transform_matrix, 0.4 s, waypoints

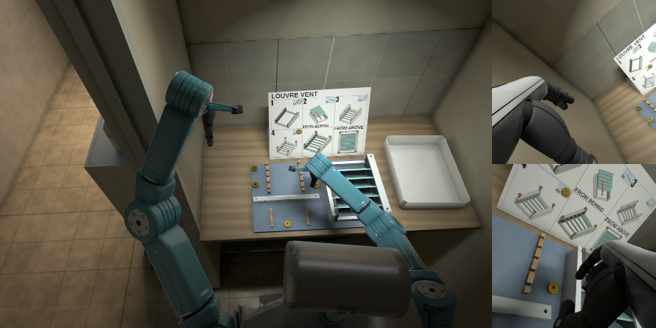R 603 -145 129, -11 3 -99, 86 -49 -11, 22, tips 16 21 106, 17 73 107, 6 44 74. L 515 207 603, 0 0 -100, -100 0 0, 96, tips 15 12 123, 21 -106 124, 4 -106 125. Base. Camera -49 157 1216, 57 -4 -82, -12 -99 -4
right matrix: 0.492 0.864 -0.108 0.603 0.870 -0.492 0.025 -0.145 -0.031 -0.107 -0.994 0.129; gripper: 0.022; thumb: 0.016 0.021 0.106; index: 0.017 0.073 0.107; middle: 0.006 0.044 0.074
left matrix: -0.001 -1.000 0.000 0.515 -1.000 0.001 0.000 0.207 0.000 0.000 -1.000 0.603; gripper: 0.096; thumb: 0.015 0.012 0.123; index: 0.021 -0.106 0.124; middle: 0.004 -0.106 0.125
base: 0.000 0.000 0.000

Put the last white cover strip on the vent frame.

right matrix: 0.154 0.978 -0.138 0.597 0.988 -0.153 0.017 -0.055 -0.005 -0.139 -0.990 0.085; gripper: 0.023; index: 0.017 0.073 0.108; middle: 0.006 0.044 0.075
